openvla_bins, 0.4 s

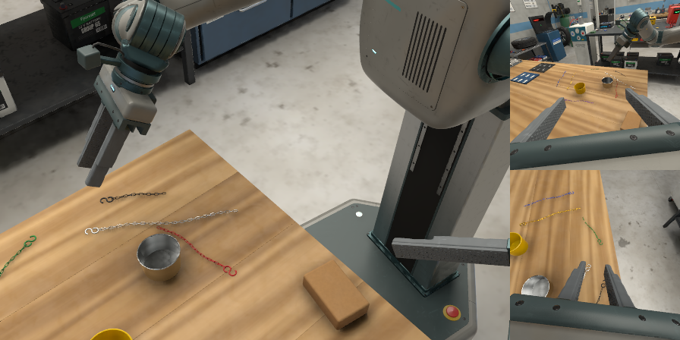R -268 -1 871, -49 78 39, -47 -61 64, 40. L 143 137 563, -84 1 54, 39 -69 61, 128. Camera 761, 0 -68 -74

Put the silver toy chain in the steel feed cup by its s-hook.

131 155 138 131 173 138 79 128 128 128 128 128 128 255
